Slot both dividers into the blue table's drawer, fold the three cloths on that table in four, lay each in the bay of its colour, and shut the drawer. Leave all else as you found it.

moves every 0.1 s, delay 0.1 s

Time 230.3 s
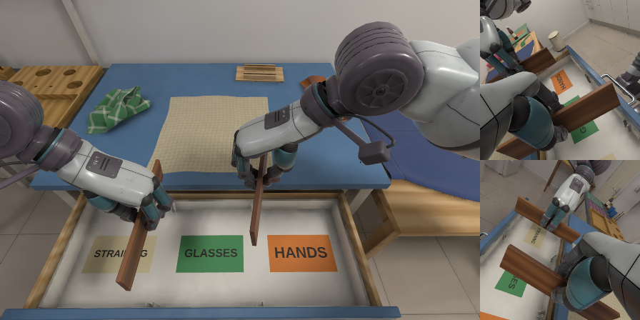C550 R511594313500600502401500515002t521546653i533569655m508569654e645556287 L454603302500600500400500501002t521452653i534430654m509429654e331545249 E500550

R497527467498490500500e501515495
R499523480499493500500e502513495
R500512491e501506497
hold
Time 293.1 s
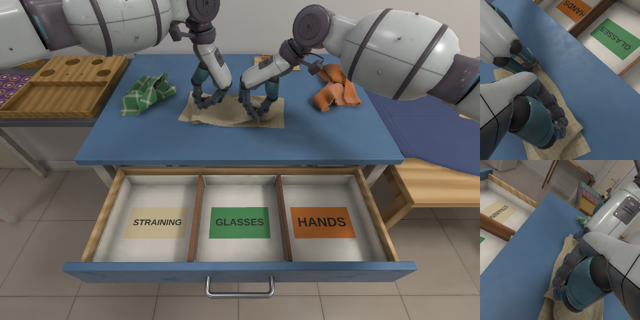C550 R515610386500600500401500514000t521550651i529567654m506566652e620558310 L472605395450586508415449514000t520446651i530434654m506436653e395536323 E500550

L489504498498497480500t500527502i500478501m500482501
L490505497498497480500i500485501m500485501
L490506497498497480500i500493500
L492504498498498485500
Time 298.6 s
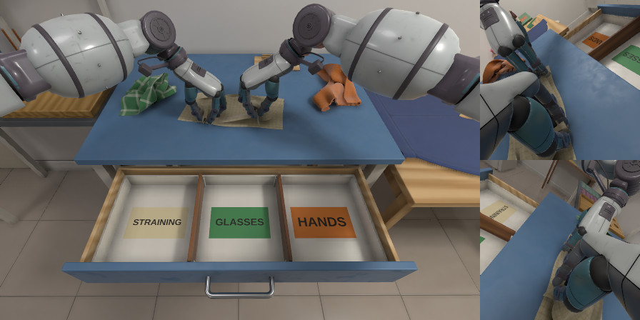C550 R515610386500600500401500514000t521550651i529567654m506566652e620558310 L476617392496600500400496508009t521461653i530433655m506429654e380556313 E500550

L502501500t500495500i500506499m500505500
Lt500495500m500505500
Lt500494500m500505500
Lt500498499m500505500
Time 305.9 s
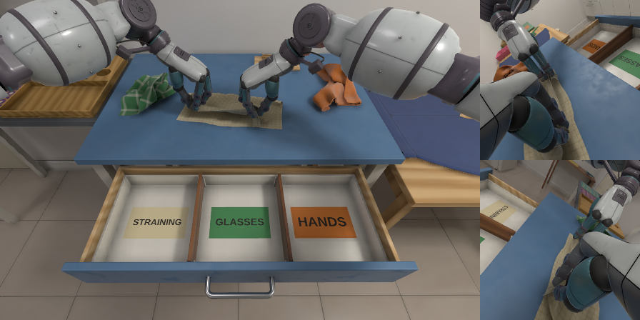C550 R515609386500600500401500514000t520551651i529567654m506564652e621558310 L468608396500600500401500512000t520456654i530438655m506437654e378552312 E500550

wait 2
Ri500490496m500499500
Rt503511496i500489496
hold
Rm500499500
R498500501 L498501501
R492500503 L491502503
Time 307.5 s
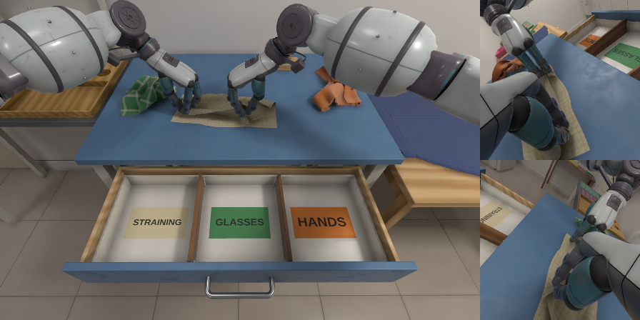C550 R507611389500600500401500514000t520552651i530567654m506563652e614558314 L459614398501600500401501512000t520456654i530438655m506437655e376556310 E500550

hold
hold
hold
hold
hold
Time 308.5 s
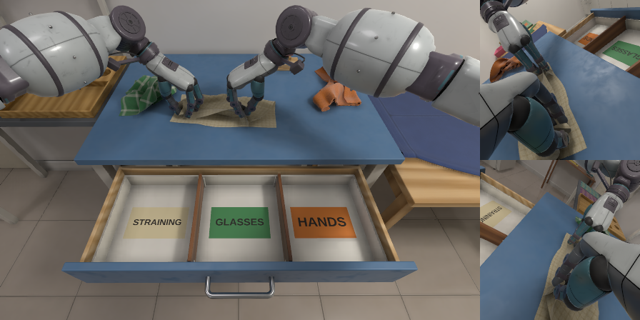C550 R507611389500600500401500514000t520552651i530567654m506563652e614559314 L458616398500600500401500512017t521463653i530427655m506424654e375556310 E500550

Li500493500
hold
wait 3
R506500499
R512500498
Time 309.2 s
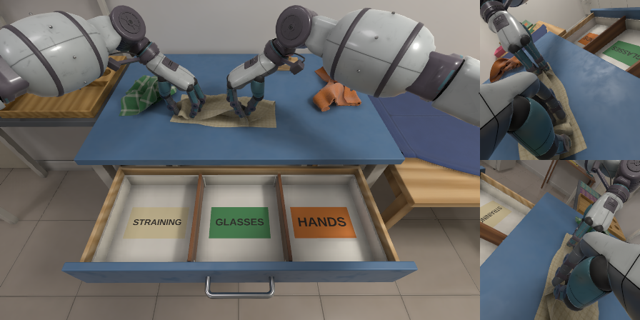C550 R506611389500600500401500514000t520552651i530567654m506563652e614559314 L458616398500600500401500512030t521467653i530417654m506417654e375556310 E500550

R515500497
R515500497
R514501497
R514501498 L500500500
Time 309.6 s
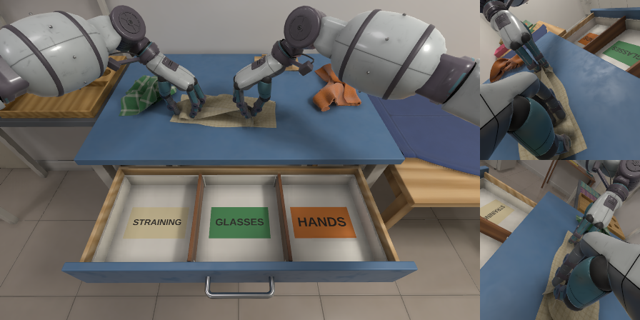C550 R512611388500600500401500514000t520552651i530567654m506563652e617559312 L458616398500600501401500512030t521467653i530417654m506417654e375556310 E500550

R514501498
R514500498
R515500497e511497493
R514500498e510496494
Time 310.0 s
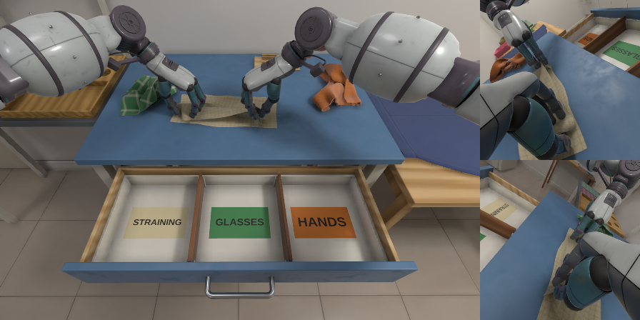C550 R518611387500600500401500514000t520552651i530567654m506563652e621560309 L458616397500600501401500512030t521467653i530417654m506417654e375556310 E500550

R509500499 Li500501500
hold
hold
Li499503500
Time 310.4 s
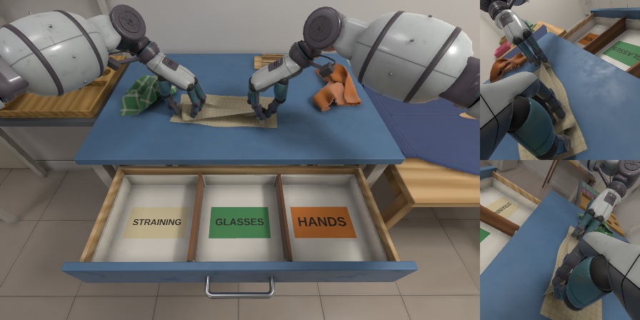C550 R521611386500600500401500514000t520552651i530567654m506563652e624558307 L458615397500600501401500512031t521467653i530415655m506417654e375556310 E500550

hold
L500499500t500501500m500499500
L499490500t500505500i500499499m500495500e499491501
L499479500500499500500t500508500i500494499m500492500
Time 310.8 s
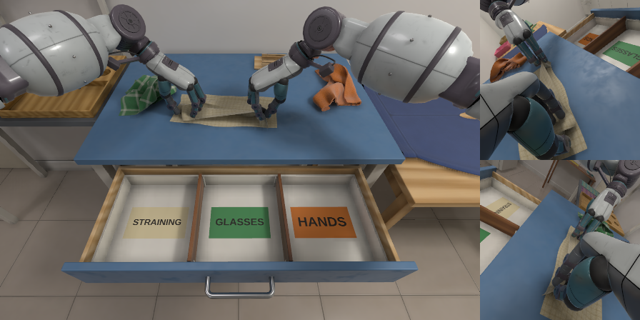C550 R521611386500600500401500514000t520552651i530567654m506563652e624558307 L458615397500600500401500512032t521468653i529415655m506416654e375556310 E500550

L499469501500496500500t500510500i501489500m500490500
L498469501500492500500t500511500i501488500m500489500
L497471503500488500500t500511500i500489500m500489500
L496478503500484500500t500509500i500491500m500492500
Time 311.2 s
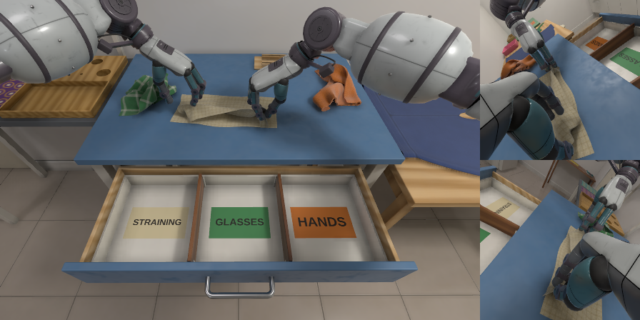C550 R521611386500600500401500514000t520552651i530567654m506563652e624558307 L457603398500600501400500504057t521480654i530404655m506403655e373551309 E500550

L496483503500482500500i500495500e486487490
L497485503500482500500e486487489
L496486504500483499500e489489492
L497487504500484499500
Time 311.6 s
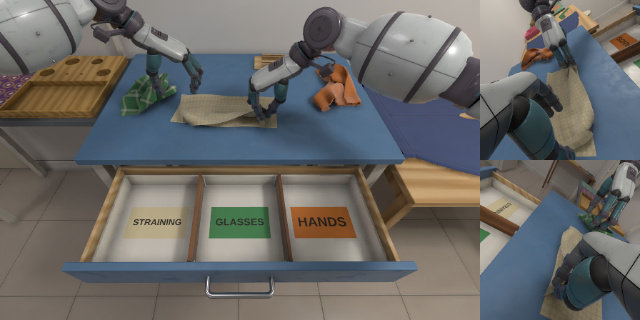C550 R521611386500600500401500514000t520552651i530567654m506563652e624558307 L456596399500600500402500480070t521487654i530397655m506397655e368546305 E500550

L497492503500489500500
hold
L500499500501499500500
hold
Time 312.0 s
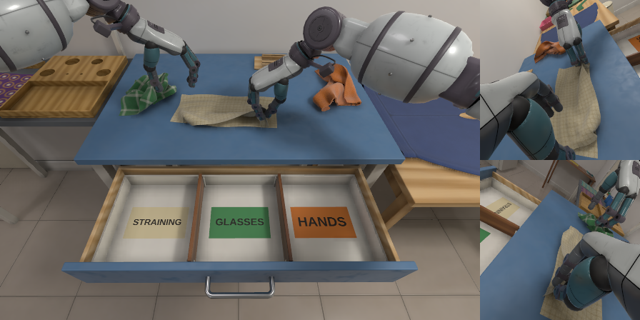C550 R521611386500600500401500514000t520552651i530567654m506563652e624558307 L455593400500600500405500467070t521487654i530397655m506397655e365543303 E500550

hold
R499504499
R498508499
R496509500
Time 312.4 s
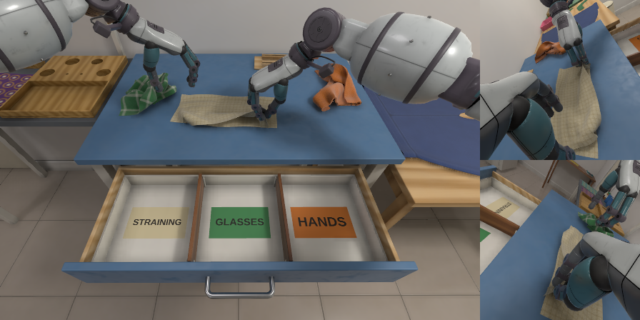C550 R521612386500600500401500514000t520552651i530567654m506563652e624559307 L455593400500600501406500467070t521487654i530397655m506397655e365543303 E500550

R494507502
R492506502
R493506502
R495504502
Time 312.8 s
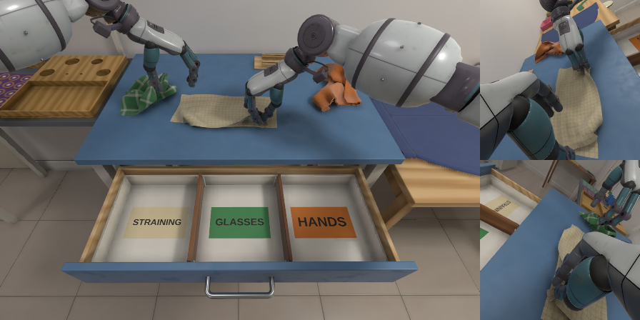C550 R518615386500600500401500514000t520552651i530567654m506563652e622560308 L455593400500600501406500467070t521487654i530397655m506397655e365543303 E500550

hold
R500500500
hold
hold
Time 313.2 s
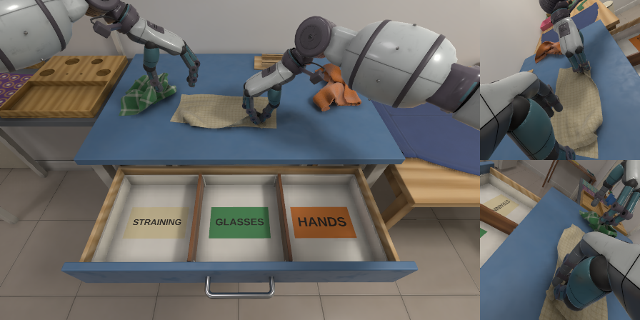C550 R518616387500600500401500514000t520552651i530567654m506563652e621561308 L455593400500600501406500467070t521487654i530397655m506397655e365543303 E500550

hold
Rt503508497i500492497m500501500
Rt502496500i500503499m500510501
Rt501483502i500515500m500512501
Rt501478502i500518500m500520502
Rt500482502i500515501
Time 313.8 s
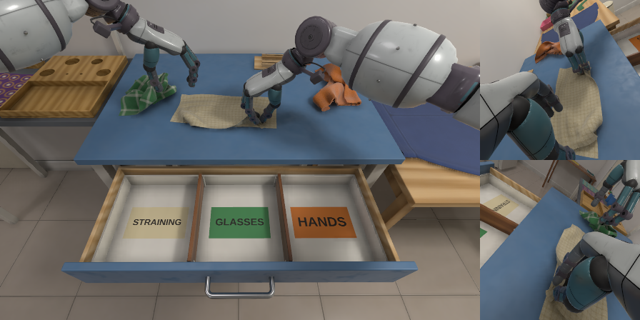C550 R518616387500600500401500514004t521547651i530572654m506571653e621561308 L455593400500600501406500467070t521487654i530397655m506397655e365543303 E500550

Rt500492501
hold
hold
hold
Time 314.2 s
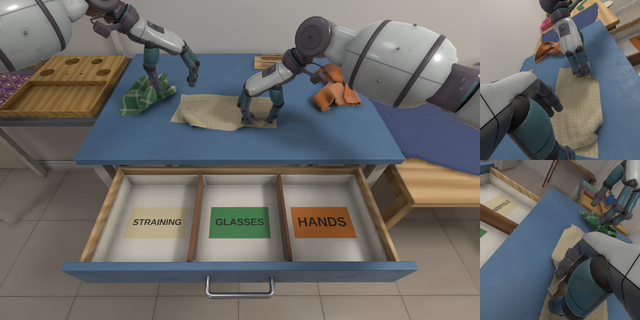C550 R518616387500600500401500514036t521530654i530586655m506586654e621561308 L455593400500600501406500467070t521487654i530397655m506397655e365543303 E500550

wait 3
R500488500t500497500i500502500m500503500
R500475499t500494500i500506500m500506500
R503465500501501500500t500491500i500509500m500509500e504483501 L500500500
R507465501500503500500t500489500i500510500m500510500e506482499
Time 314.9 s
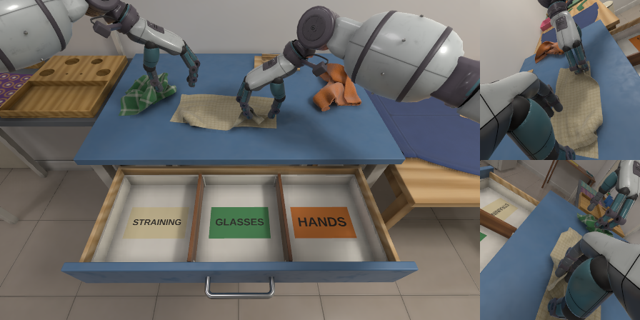C550 R518609386500600500401500514044t521526654i530591655m506590654e622559308 L455593400500600501406500467070t521487654i530397655m506397655e365543303 E500550

R520468504500508500500t500489500i500510500m500511500e514482493
R531473507500512500500t500492500i500508500m500508500e520485487
R537479509500514500500i500504500e523486484
R533483509500513501500
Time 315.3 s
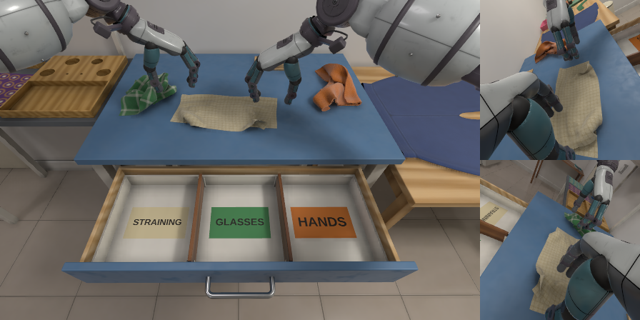C550 R527597389500600500403500526068t521514654i530602655m506602654e627552306 L455593400500600501406500467070t521487654i530397655m506397655e365544303 E500550

R520491505500508501500
R507497502500503500500
hold
hold
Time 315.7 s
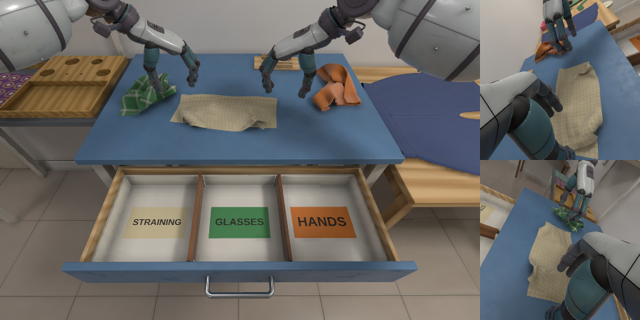C550 R534593390500600500406499535069t521513654i530603655m506603654e632549301 L455593400500600501406500467070t521487654i530397655m506397655e365543303 E500550

R487504500500497500500 L511504505500504500500
R473508500500495500500 L524507510500507500500
R459513500500492500500e474507520 L535512516500510500500
R454515501500491500500e470506522 L539514519500512500500
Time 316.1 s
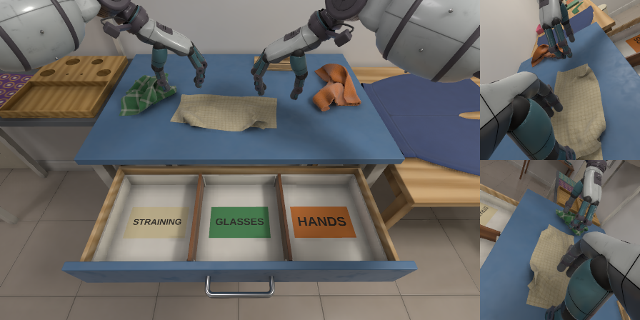C550 R527595390500600500405500531069t521513654i530603655m506603654e629551305 L461595403500600501404501473070t521487654i530397655m506397655e369545307 E500550

R450516500500491500500e467506523 L542515519500513500500
R450516498500491499500 L542514519500513500500
R450515498500490500500 L542513519500513501500e550506527
R452515499500490500500 L542513518501513501500e552504526
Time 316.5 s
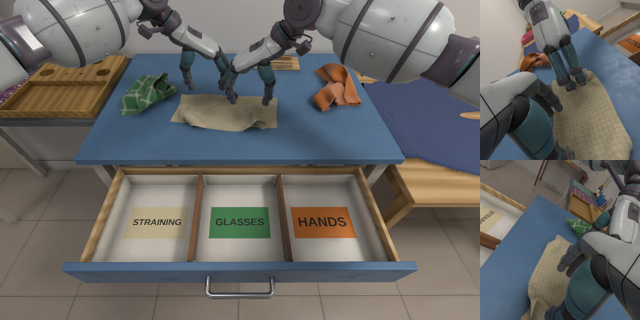C550 R507602390501600500402501518069t521513654i530603655m506603654e616553314 L478601410501600500400501492070t521487654i530397655m506397655e387549318 E500550

R458520500501492500500 L536519516501511501500e547506521
R467525499501494500500 L528525513501509500500e540512515
R481529499 L516528507e524513508
R492527500 L507527503
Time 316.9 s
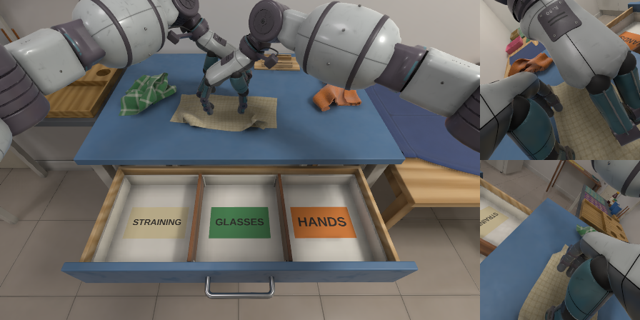C550 R491611390501600500400501507069t521513654i530603655m506603654e602558320 L492609416500600500400500507070t521487654i530397655m506397655e406552327 E500550

R500523499 L500522500
R500515499 L499516499500500500500
R500507500 L500507500
L500504500
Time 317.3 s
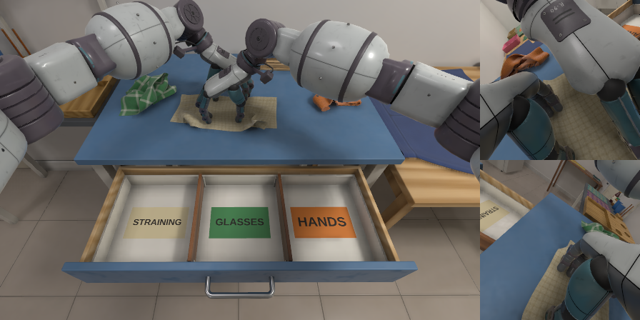C550 R490618391500600500400500507070t521513654i530603654m506603654e600563321 L492617417500600500400500507070t521487653i530397655m506397654e409557327 E500550

R500505501i500501500
Rt501500499
Rt501502499i500498500m500498500 Lt500497500i500502500m500501500
Rt501506500i500495500m500495500 Lt500494500i500505500m500505500
Rt500509500i500491500m500492500 Lt500490500i500509500m500509500
Rt500511500i500489500m500490500 L499505501t500488500i500511500m500511500
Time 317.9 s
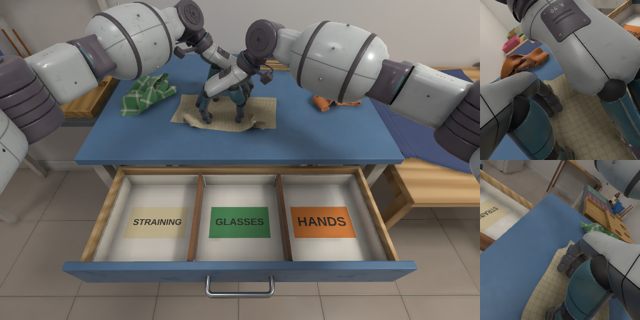C550 R490618391500600501400499507067t521514653i530601654m506601654e600563321 L492617417500600501400500507067t521486653i530399654m506399654e409557328 E500550

Rt500511500i500488500m500489500 Lt501489500i500512500m500511500
Rt500510500i500488500m500489500 L500505501t501490500i500512500m500511500
Rt500509500i500489500m500490500 Lt501490500i500510500m500505500
Rt500509500i500496500m500495500 Lt500490500i500505500m500505500
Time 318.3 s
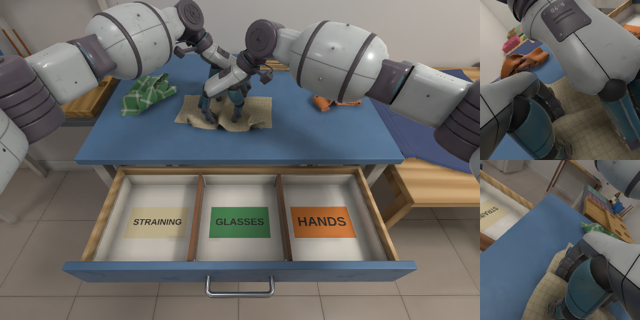C550 R490618391500600501400500507041t521526653i530588654m506588654e600563321 L492617417500600501400500507042t521475654i530412655m506413654e410557328 E500550

Rt500503500i500497500m500497500 Lt500496500i500503500m500504500
Rt500503500 Li500501500m500499500
Rt501505499i500496499m500498499 Lt501487497i500509498m500503499
Rt502518495i500488497m500494498 Lt502476493i500516495m500507497
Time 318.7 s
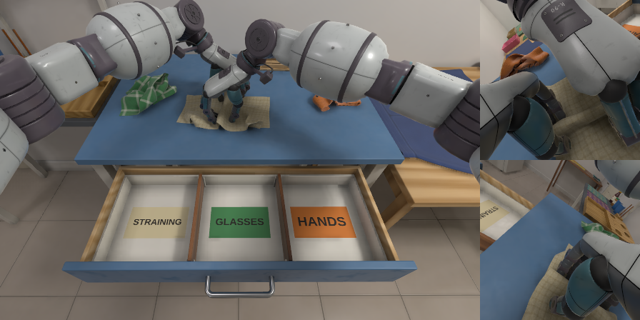C550 R490618391500600501400500507030t521532653i530582654m506582654e600563321 L492617417500600501400500507031t521469654i530418655m506417654e410557328 E500550

Rt503528491i500482495m500490497 Lt503474492i500517495m500509497
Rt502521493i500487496 Lt502487496i500508498m500505499
Rt501507498i500496499 Lt500499500i500501500m500501501
Rt500500501i500499500m500500501 Lt500503501i499500501m500500501
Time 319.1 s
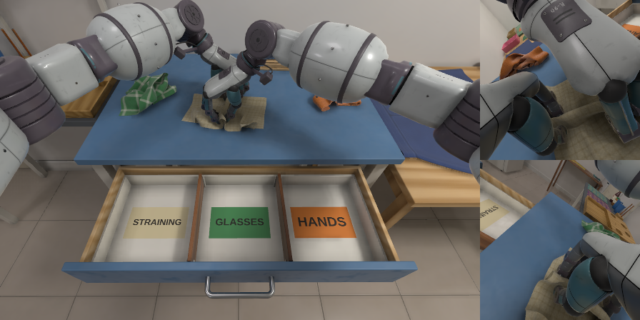C550 R490619391500600500400500507001t522550648i530570651m506573652e600563320 L492618417500600500400500507002t523450649i530430652m506424652e410557327 E500550

Rt500496502i500501501 Lt499504502i500499501m500500501
Rt500495503i500502502m500501502 Lt499505502i500498501m500499501
Rt500497502i500501502m500500501 Li500498501m500500501
Rt500505499i500497500m500497500 Lt500497499i500502500m500502500
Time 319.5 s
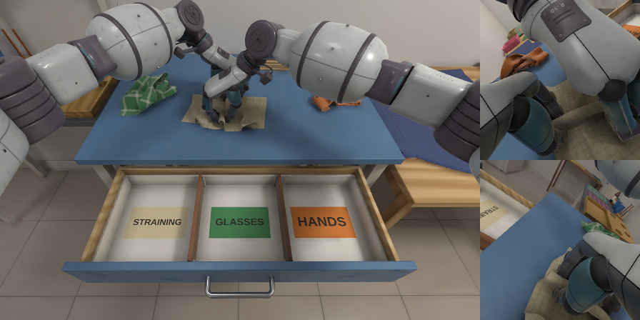C550 R490619391500600500400500507005t522546651i530570652m506573653e600563321 L492617417500600500400500507006t522454651i530430652m506424653e410557328 E500550

Rt501510497i500494498m500495499 Lt501491497i500506498m500504499
R501503500t501510497i500494498m500495499 L500502500t501490497i500506498
R501501500 L499500500
Rt501509497i499494498 Lm500502500
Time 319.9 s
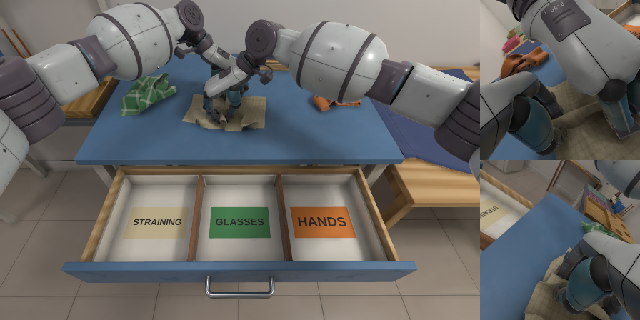C550 R490619391500600500400500507000t522548651i530569652m506569653e600563321 L492617417500600500400500507002t522451650i530431652m506427653e410557327 E500550

R500500500t501509497i499493498m500497499 L500499500i499506499
R500492501t501510497 L500491500m500503500
R500483501 L500482499t501492498i500507498m500503499
R500476501i500493498e500486503 L500475499t501491498m500503499
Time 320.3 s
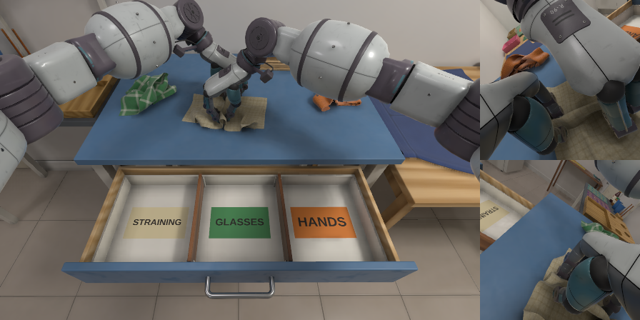C550 R490617391500600500400500507000t522549651i529569653m506568653e600563320 L492615416500600500400500507001t522451650i529432653m506428653e409556327 E500550

R500476500i500492498e501484503 L500476498t501490497i500508497
R501484500m501497499e501489502 L500484499m500503499
Rt501511496e499498501
R500500501i500492497
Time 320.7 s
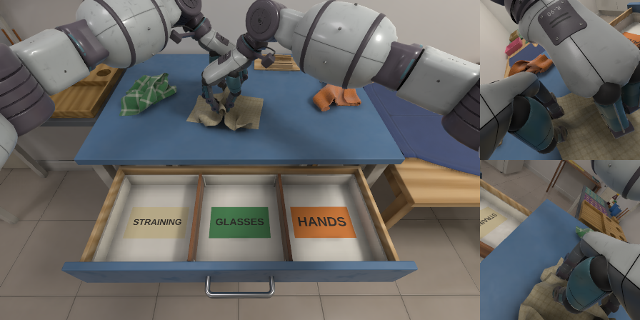C550 R490609391500600500400500507000t522548651i529568654m506568653e601557322 L492607416500600500400500507000t523451651i530431653m506430653e408553328 E500550

Rm500497499
hold
hold
hold
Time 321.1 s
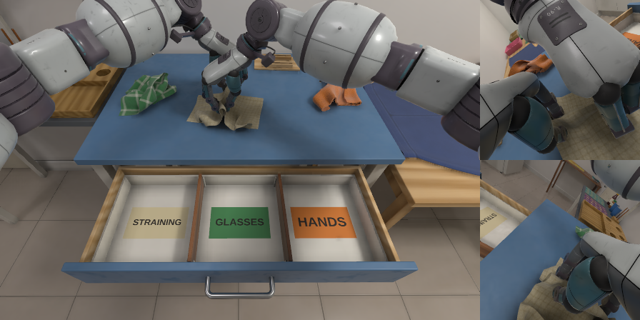C550 R490609391500600500400500507000t522548651i530568653m506568653e600558321 L492607416500600500400500507000t523451651i530431653m505430653e408552327 E500550

hold
hold
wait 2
Re500491502
Re502479503
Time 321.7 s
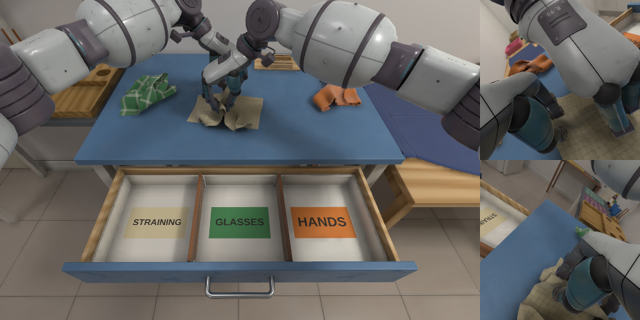C550 R490609391500600500400500507000t522548651i530568653m506568653e600558321 L492607416500600500400500507000t523451651i530431653m505430653e408552327 E500550

R500500500500499500500e502471503
Re501470503
R500499500500500500500e501470502
R501500500e500471502
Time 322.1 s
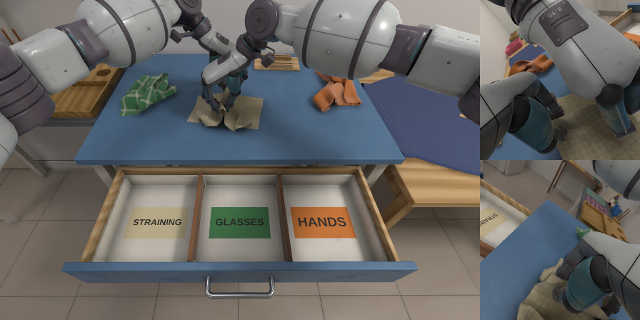C550 R490609391500600500400500506000t522548651i530568653m506567653e601547322 L492607416500600500400500507000t523451651i530431653m505430653e408552327 E500550

Re498472502
Re498480501
hold
hold
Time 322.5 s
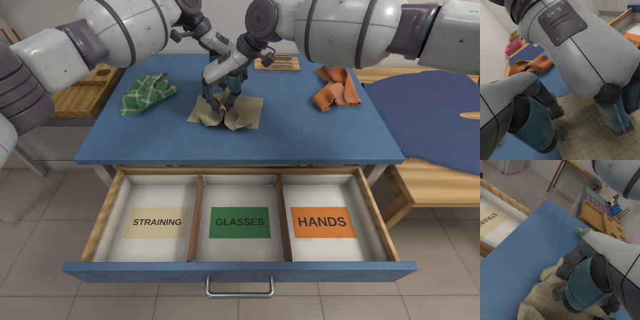C550 R490609391500600500400500507000t522548651i530568653m506567653e601537323 L492607416500600500400500507000t523451651i530431653m505430653e408552327 E500550

hold
hold
hold
R500494499 L500493499
R500486497500499500500 L500486497e495490499
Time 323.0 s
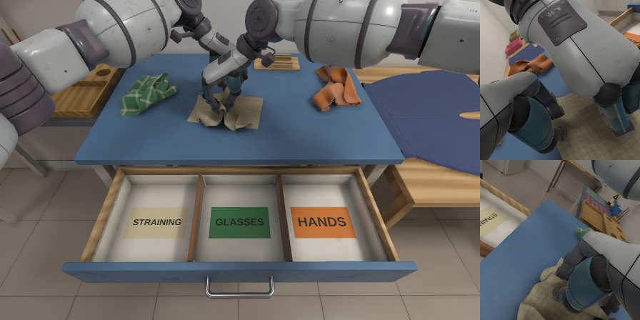C550 R490609391500600500400500507000t522548651i530568653m506567653e600536323 L492607416500600500400500507000t523451651i530431653m505430653e408552327 E500550

R501476495 L499476496500499500500e492486498
R501469493500499500500 L499469494500498500500e490484498
R501460491500498500500e505478497 L499461491500498500500e488481497
R500456487e505476496 L498456487500498500500e485478496
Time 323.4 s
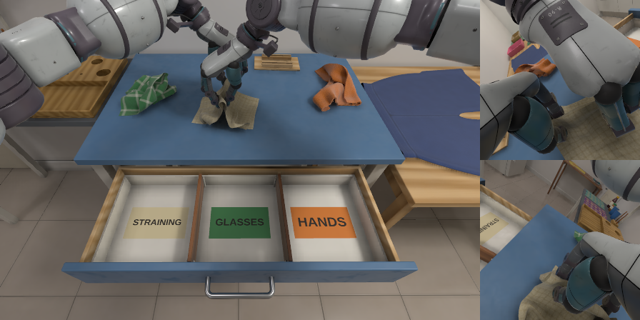C550 R490600389500600500400500506000t522548651i530568653m506568653e602532322 L492599414500600500400500506000t523451651i530431653m505430653e405548327 E500550

R499455482500498500500e508476494 L498456482500498500500e482478494
R500462476499498500500e510480493 L497461477499498500500
R499469470499498500500e513482492 L497469470
R498476466 L496476466499499500500
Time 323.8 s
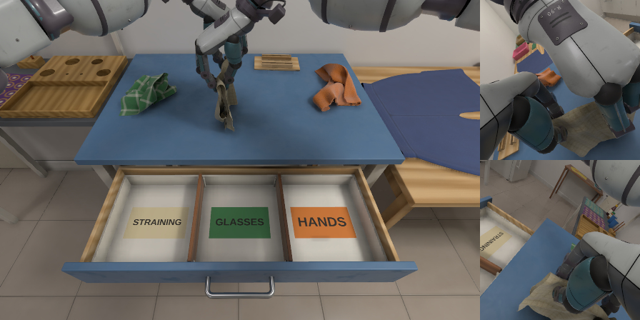C550 R490583382500600500400500503000t522548651i530568653m506567653e605523320 L491582407500600501400500503000t523451651i530431653m505430653e398539324 E500550

R497484465 L496484465
R498491468e511489492 L496491468
R498496474 L497497474499500499500
R499499482 L498499482
